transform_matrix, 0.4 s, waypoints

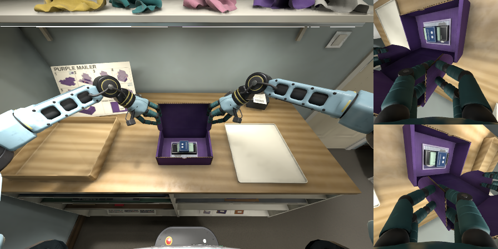R 538 -108 191, 10 57 -81, -12 82 56, 0, tips 19 -7 130, 19 8 132, -19 10 131, -19 -6 130. L 532 128 190, 13 -56 -82, 9 83 -56, 0, tips 19 7 129, 19 -8 132, -19 -10 132, -19 6 130. Base. Head 0 49. Camera 133 0 611, 66 0 -75, 0 -100 0
right matrix: -0.988 -0.124 0.095 0.538 -0.047 0.817 0.574 -0.108 -0.149 0.563 -0.813 0.191; gripper: 0.000; thumb: 0.019 -0.007 0.130; index: 0.019 0.008 0.132; middle: -0.019 0.010 0.131; ring: -0.019 -0.006 0.130
left matrix: -0.987 0.088 0.134 0.532 -0.003 0.826 -0.563 0.128 -0.160 -0.556 -0.815 0.190; gripper: 0.000; thumb: 0.019 0.007 0.129; index: 0.019 -0.008 0.132; middle: -0.019 -0.010 0.132; ring: -0.019 0.006 0.130
base: 0.000 0.000 0.000
head: 0.000 0.849

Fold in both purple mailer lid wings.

right matrix: -0.987 -0.122 0.101 0.537 -0.042 0.815 0.578 -0.106 -0.152 0.567 -0.810 0.193; thumb: 0.019 0.004 0.125; index: 0.019 -0.013 0.120; middle: -0.019 -0.011 0.121; ring: -0.019 0.009 0.123
left matrix: -0.988 0.082 0.135 0.532 -0.009 0.824 -0.566 0.127 -0.157 -0.560 -0.813 0.191; thumb: 0.019 -0.003 0.125; index: 0.019 0.012 0.120; middle: -0.019 0.012 0.120; ring: -0.019 -0.012 0.121
head: -0.002 0.847
